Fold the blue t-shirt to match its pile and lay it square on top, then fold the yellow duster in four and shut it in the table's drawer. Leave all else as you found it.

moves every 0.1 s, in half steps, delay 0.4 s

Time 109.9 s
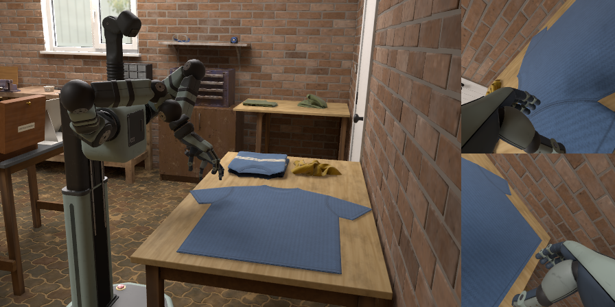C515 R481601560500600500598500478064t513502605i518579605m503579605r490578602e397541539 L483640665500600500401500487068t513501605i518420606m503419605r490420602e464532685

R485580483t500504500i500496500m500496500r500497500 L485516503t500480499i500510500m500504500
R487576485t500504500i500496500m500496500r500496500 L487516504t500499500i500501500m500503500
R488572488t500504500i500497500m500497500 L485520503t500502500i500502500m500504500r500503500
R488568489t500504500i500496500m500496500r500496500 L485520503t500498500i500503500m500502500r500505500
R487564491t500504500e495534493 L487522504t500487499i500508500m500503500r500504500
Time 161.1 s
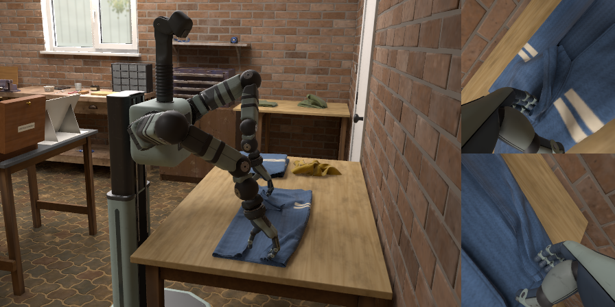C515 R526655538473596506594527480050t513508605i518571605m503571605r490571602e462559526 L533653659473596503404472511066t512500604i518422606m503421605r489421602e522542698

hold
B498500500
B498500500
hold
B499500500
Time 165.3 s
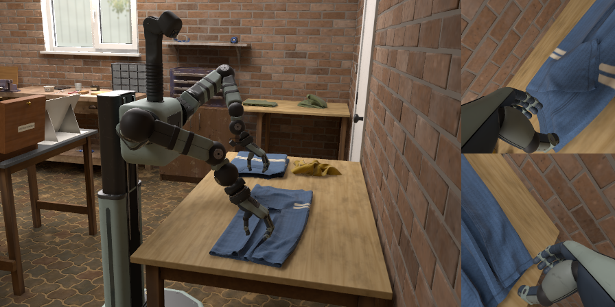C515 R523640534498600501598502478040t513514604i517566605m503566606r490567602e440557524 L533636686499600500404499528046t512489605i518430606m503430605r489428602e495540741

hold
hold
hold
hold
L496498499
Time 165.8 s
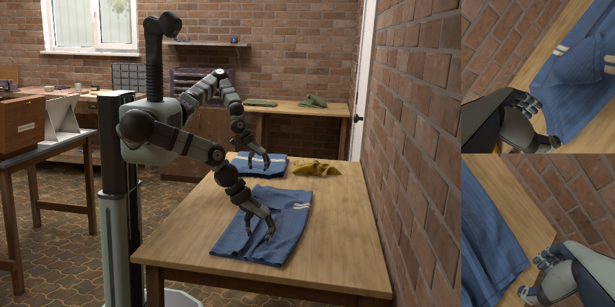C515 R524640533500600500598500478040t513513604i517566605m503566606r490566602e440558524 L534636691500600500405500530049t513492605i518429606m503430605r489428602e488546751

hold
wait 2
R506506501501500504500
R516514503502500509500
R521522506504500513500 L500500502
R525526507505500517500
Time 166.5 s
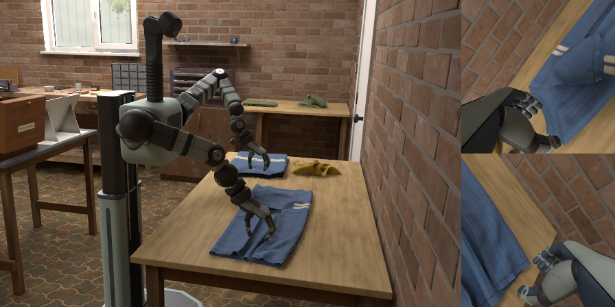C515 R524640533500600500598500478040t513513604i517566605m503566606r490566602e440558524 L534636691500600500405500530049t513492605i518429606m503430605r489428602e489545750

R524532505505498517500
R522534504503500515500
R517534505502500513500
R515532505502500511500
R511528504502500509500
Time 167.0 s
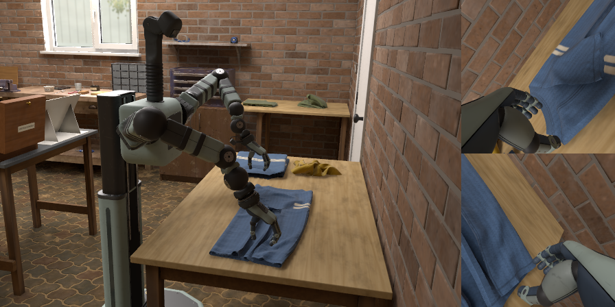C515 R528644533490599502597510478040t513513604i517566605m503566606r490566602e450556528 L534636691500600500405500530049t513492605i518429606m503430605r489428602e489545750

R506522503501500506500
R502512500
R500502500500500500500
hold
hold
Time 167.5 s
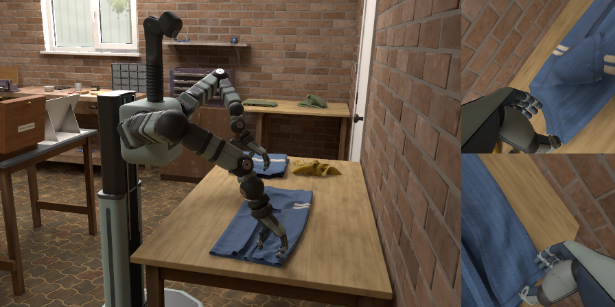C515 R533653534478597505595523479040t513513604i517566605m503566606r490566602e463560534 L534636691500600500405500530049t513492605i518429606m503430605r489428602e488545750

hold
hold
R498498498
R496498497
hold
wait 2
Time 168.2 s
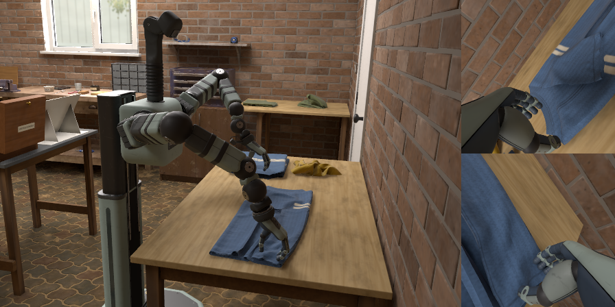C515 R534655535477597505595524479040t513513604i517566605m503566606r490566602e465560534 L534636691500600500405500530049t513492605i518429606m503430605r489428602e488545750

hold
R498500500
R498502500
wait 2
R498500502
R498502502
hold
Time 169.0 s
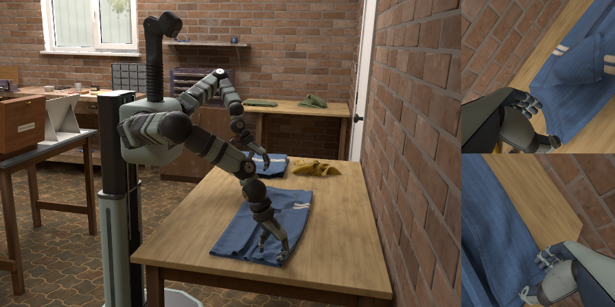C515 R533655534477597505595524479040t513513604i517566605m503566606r490566602e464561534 L534636691500600500405500530049t513492605i518429606m503430605r489428602e488545750

R500500500
R500500500
R500502500
R500502500
R502502500
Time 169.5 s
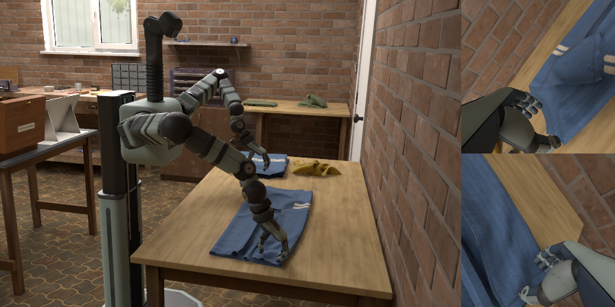C515 R533656534477597505595524479040t513513604i517566605m503566606r490566602e465561534 L534636691500600500405500530049t513492605i518429606m503430605r489428602e488545750

R506500499
R511500498
R513502498
R515502499
R515500499
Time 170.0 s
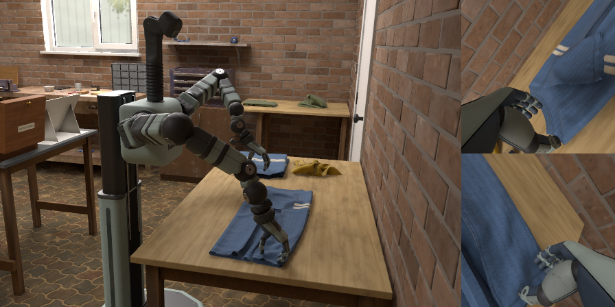C515 R534657534477597505595524479040t513513604i517565605m503566606r490566602e465561535 L534636691500600500405500530049t513492605i518429606m503430605r489428602e488545750

R517500497
R519500498
R519500498i500501501m501501500
R519500498i500502501
R517502497
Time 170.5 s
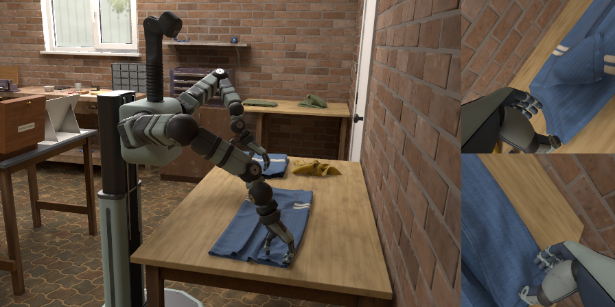C515 R538657533477597505595524479039t513513604i517565605m503565605r490566602e469563537 L534636691500600500405500530049t513492605i518429606m503430605r489428602e488545750

R517500497
R517500497i501503500m500501500
R515502497
R513500498m499501500
R511500498i500504500
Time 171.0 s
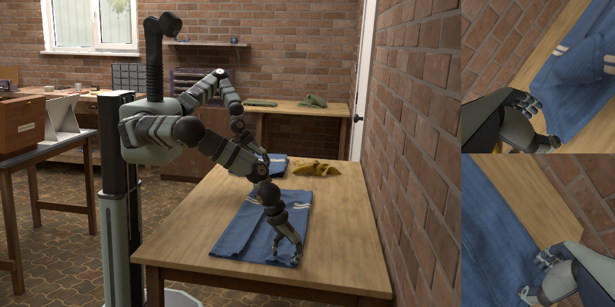C515 R544657533477597505595524479039t513513604i517564606m504565605r490566602e473565540 L534636691500600500405500530049t513492605i518429606m503430605r489428602e488545750

R508500500
R504500499i500504500
hold
hold
R498500500
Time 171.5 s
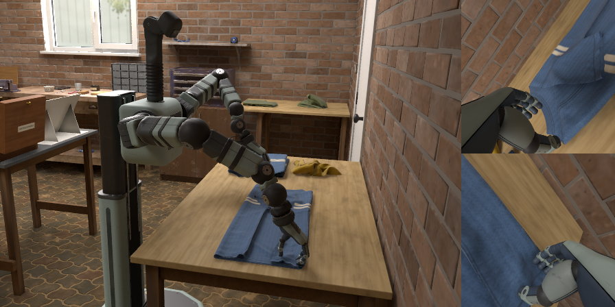C515 R548657532477597505595524479039t513513604i518565605m503566605r490566602e476567543 L534636691500600500405500530049t513492605i518429606m503430605r489428602e488545750

hold
hold
Ri500503500
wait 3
Rm500500501
hold
hold
R498494500500498498500i499503500 L498500487500506500500r500501500
R498486502 L497500473500512500500t500499500m500501500
R496482501501496496500 L497500463500516500500t500497500
R496478499499496494500i500498500m500500499 L496500458500520500500t500492500i500503500m500502500r500501500
R496474501499494494500i501497500 L495500454500520500500t500499500i500502500m500501500
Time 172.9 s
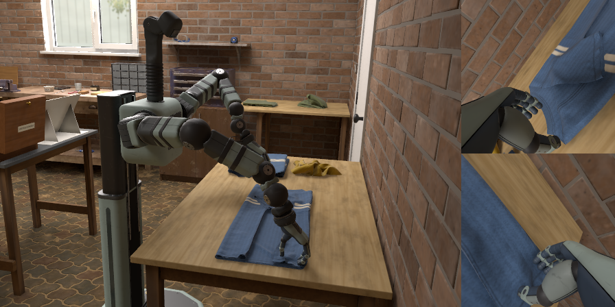C515 R549657532477597505595524479040t513513604i518566605m503566606r490566602e477567544 L534636691500600500405500530049t513492605i518429606m503430605r489428602e488545750

R497474504499492494500 L493502450500522500500r500502500
R498478502499490494500 L491502443500524500500r500501500
R497480504499488494500 L489502439500524500500i500501500m500501500r500501500
R497482504499486494500 L487502432500522500500
R497486507499484494500 L483502428498522500500i500500499m499500500r500501500
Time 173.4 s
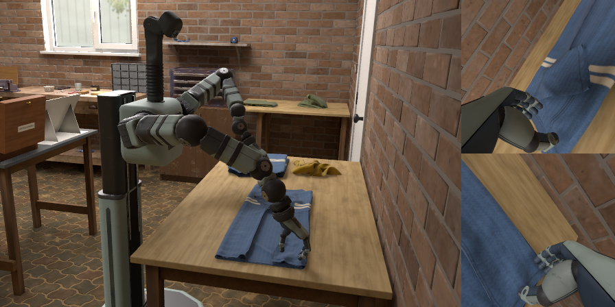C515 R549652532481598504597520483040t513513604i517567605m503566605r490566602e474563541 L533636681500600500410500544043t513487605i518431606m503431605r490430602e494543744

R500486512499480494500 L482502425498524500500i500501500m500501500
R499486516499476494500 L481502421500524500500m501500500e534502437
R500486520502474492500 L479502417500524500500t500499500m500501500e532502429
R501488525502470492500 L478504414500524500500t500499500r500501500
R501490527501468494500 L478502412500522500500
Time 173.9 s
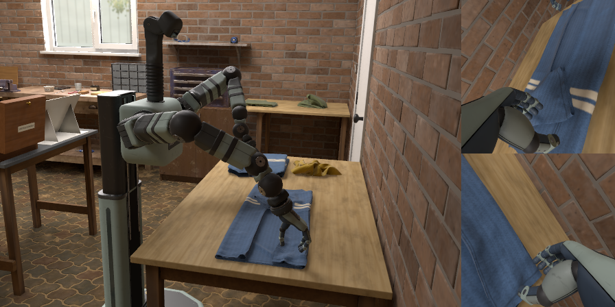C515 R549648533486599501599514495040t513513604i518566605m503566605r490566602e470560539 L530638663500600500422500563045t513489605i517432605m503432605r490431602e503541731

R501490529501466494500 L479502410498522500500t500499500m500501500
R503490529501466494500 L479502410498522500500
R504492531501466496500 L478504412500522500500i500501500
R504494531501466496500 L478504412500520500500
R502496531503466496500 L478502412498518500500r500501500e505518430
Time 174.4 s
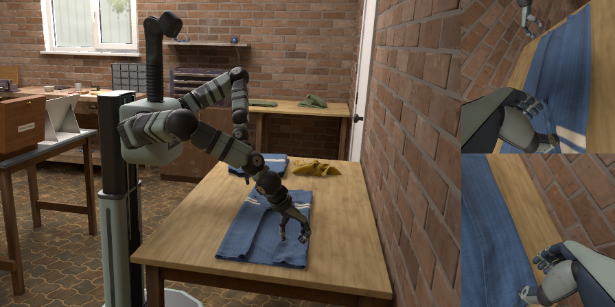C515 R550645538493600499598507521040t513513604i518566605m503566605r490566602e468559537 L525639640499600501438499579043t513489605i517433606m503433605r490432602e511540710

R503496529502468498500 L475502416498518500500e503520433
R502494531500470498500 L475502420500518498500e497520432
R502496531500470498500 L472502421500516498500
R502496531500470498500 L472502423498516500500
R502496531500470498500 L471502427498514500500t500499500m500501500
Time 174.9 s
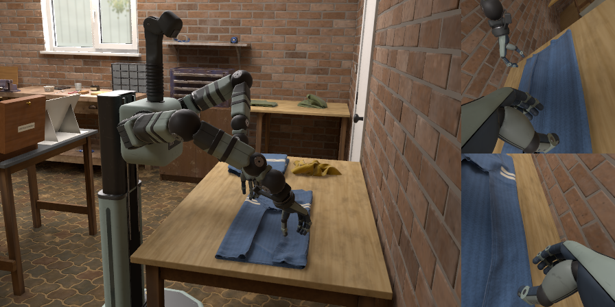C515 R551643546497600499586503551040t513513604i518566605m503566605r490566602e470560539 L519640615499600500455499589042t513488605i517433606m503433605r490432602e513543689

R503496529502470498500 L470502431498512500500
R503498529502472498500 L470502435500512500500
R503498529500474500500 L471502437500512500500
R503496527500476500500 L472500444498510500500i500501500
R501498527500478500500 L471500448498510500500
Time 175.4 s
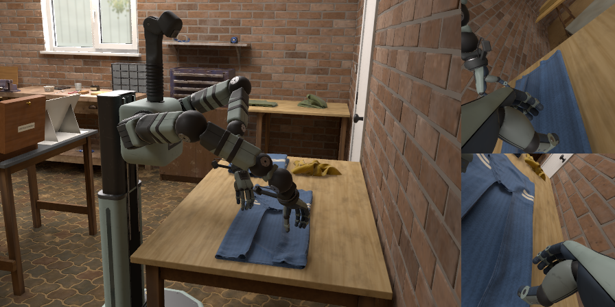C515 R553643554499600499568501573040t513513604i518566605m503566605r490566602e475561543 L512641593500600500469500595042t513488605i517433606m503433605r490433603e510547671

R501498525500480500500 L475500452500508500500e490532466
R502498523500480500500 L476500457500506500500e497540473
R500498520500482500500 L480502466498506500500e498536479
R501498518500486498500 L485502473e496528481
L491500484500502500500e498520489
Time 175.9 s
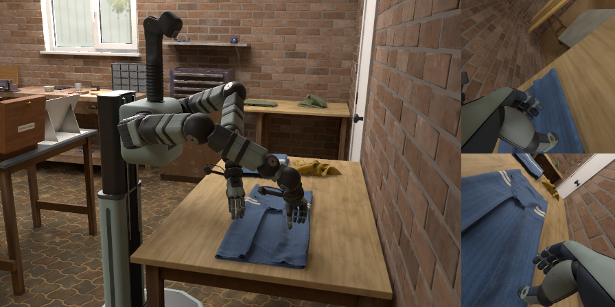C515 R554642561500600500548500588040t513513604i518566605m503566605r490566602e480563548 L505642576500600500479500598041t513488605i517434606m503434605r490433603e505551658

R497498506500498500500
hold
hold
hold
hold
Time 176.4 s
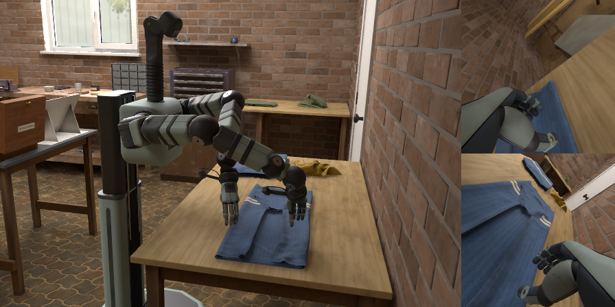C515 R555642565500600501536499593040t513513604i518566605m503566605r490566602e483565551 L501642567500600500483500599040t513488605i517434606m503434605r490433603e504559652

L499498504
R497496504
hold
R497498504
hold
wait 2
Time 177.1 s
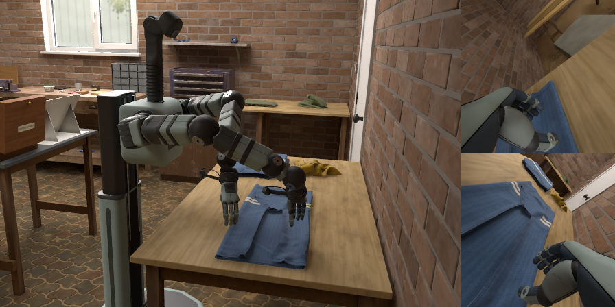C515 R555642565500600501535500594040t513513604i518566605m503566605r490566602e483565551 L501642567500600500483500599040t513488605i517434606m503434605r490433603e504559652

B502500497
B505500493
L500498502 B507500490
B509499488
B511499485
B513499483
B514499481
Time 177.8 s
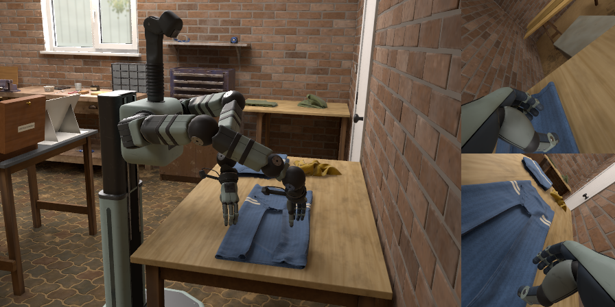C515 R555642563500600500537500593040t513513604i518566605m503566605r490566602e483565550 L501642565500600500485500599040t513488605i517434606m503434605r490433603e505559651

B515499480
B515499479
B515499479
B515499479
B515499480
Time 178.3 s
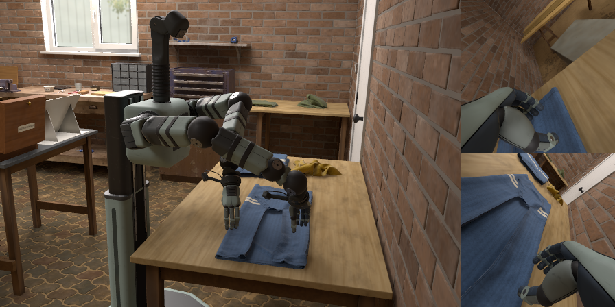C515 R555642552500600501542500591040t513513604i518566605m503566605r490566602e483565545 L502642558500600500491500600040t513488605i517434606m503434605r490433603e511559644

B513499481
B512499484
B510499486
B508500489
B506500492
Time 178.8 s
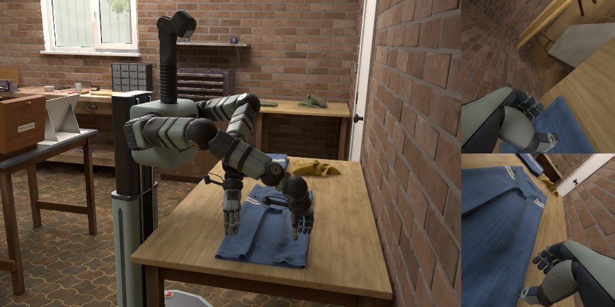C515 R555642539500600501549500587040t513513604i518566605m503566605r490566602e482565537 L502642549500600500499500600040t513488605i517434606m503434605r490433603e518559634

B504500495
hold
hold
R497500504 L497500504
R497508504 L498508502
